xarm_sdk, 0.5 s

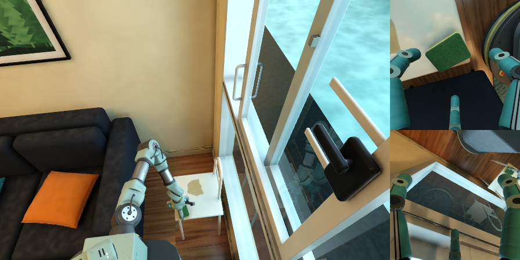R 422 -97 1190, 0 0 -100, 0 100 0, 142, tips 0 -82 147, 71 41 147, -71 41 147. L 215 426 558, 0 0 -100, 20 -98 0, 120, tips 0 68 147, 59 -34 146, -59 -34 146. Camera 324 -108 1936, 3 64 -77, 99 -10 -5
right.set_servo_cartesian([422.0, -97.3, 1189.9, 180.0, -0.1, -180.0])
right.set_gripper_position(850)
right.move_thumb(0.0, -81.8, 146.7)
right.move_index(70.7, 40.8, 146.7)
right.move_middle(-70.7, 40.8, 146.7)
left.set_servo_cartesian([214.8, 426.1, 558.0, -180.0, 0.0, 11.8])
left.set_gripper_position(720)
left.move_thumb(0.0, 68.1, 147.0)
left.move_index(59.1, -34.2, 146.4)
left.move_middle(-59.1, -34.1, 146.4)

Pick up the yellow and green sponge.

right.set_servo_cartesian([422.4, -97.0, 1189.5, 180.0, 0.0, -180.0])
left.set_servo_cartesian([231.4, 425.4, 480.1, -180.0, 0.0, 12.3])
left.set_gripper_position(612)
left.move_thumb(0.0, 62.1, 147.0)
left.move_index(49.4, -28.4, 146.3)
left.move_middle(-49.7, -28.6, 146.4)
